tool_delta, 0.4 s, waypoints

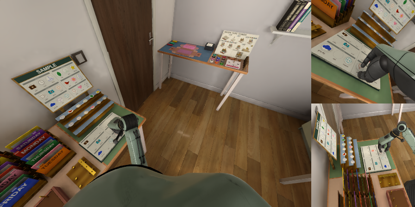R -250 677 337, -4 100 2, -84 -4 54, 7, tips 20 38 149, 21 76 150, 8 52 90, -14 48 79. Base. Camera 721, 0 75 66, 100 0 0

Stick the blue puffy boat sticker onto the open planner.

R531560463475503499495t500503500i501496499m500500499r500500500 B500500500
